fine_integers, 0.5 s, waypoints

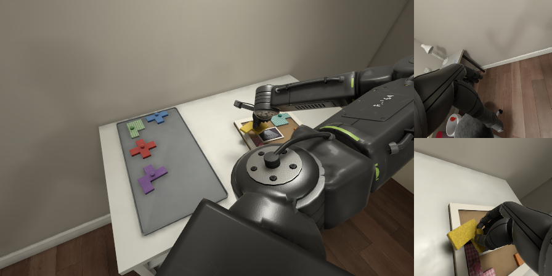R 192 -622 885, 8 1 -100, 8 -100 0, 8, tips 13 31 104, 18 53 105, 3 50 104, -8 34 55, -18 33 50. L 281 412 1056, 0 0 -100, -100 0 0, 81, tips 13 10 103, 18 -89 104, 3 -90 105, -11 -90 102, -24 -88 86. Base. Head -61 46. Camera 89 -71 1367, 34 -61 -72, -87 -49 0
19234,-62220,88514,-31316,-1263,-1284,794,1252,3088,10382,1850,5295,10525,313,4989,10397,-832,3358,5510,-1825,3273,4993,28127,41182,105573,-22196,22220,-60,8060,1266,1036,10330,1772,-8904,10425,337,-8954,10525,-1054,-9012,10210,-2363,-8789,8573,0,0,0,-10641,8035

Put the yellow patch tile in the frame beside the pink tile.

9108,-62540,86194,-31063,5452,-1501,0,1300,3810,10162,1806,4891,10416,337,4706,10262,-788,3363,5521,-1796,3276,4921,28171,41181,105566,-22197,22222,-64,8060,1266,1036,10330,1772,-8904,10425,337,-8954,10525,-1054,-9012,10210,-2363,-8789,8573,12,38,2,-10639,8035
